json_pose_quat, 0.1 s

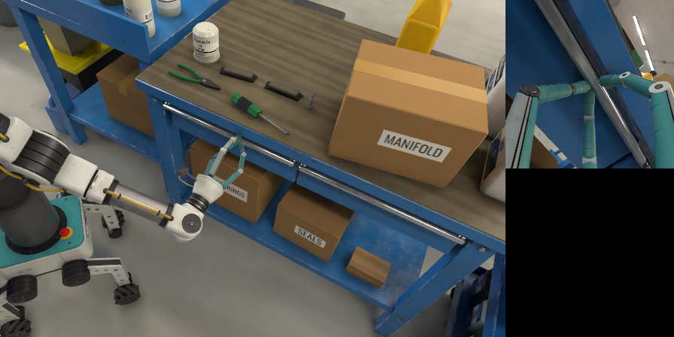R 677 -161 99, 75 63 21, 48 -73 49, 7, tips 0 -5 198, 18 11 199, -4 1 199. Base. Camera 413 -845 904, 26 56 -78, 93 -35 6
{"arm": {"position": [0.677, -0.161, 0.099], "rotation": [0.069, -0.517, -0.360, -0.773], "gripper": 0.007, "thumb": [0.000, -0.005, 0.198], "index": [0.018, 0.011, 0.199], "middle": [-0.004, 0.001, 0.199]}, "base": [0.000, 0.000, 0.000]}

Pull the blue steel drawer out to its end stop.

{"arm": {"position": [0.674, -0.164, 0.102], "rotation": [0.069, -0.516, -0.359, -0.775], "gripper": 0.058, "thumb": [0.000, 0.030, 0.180], "index": [-0.027, -0.016, 0.174], "middle": [0.040, -0.023, 0.169]}}
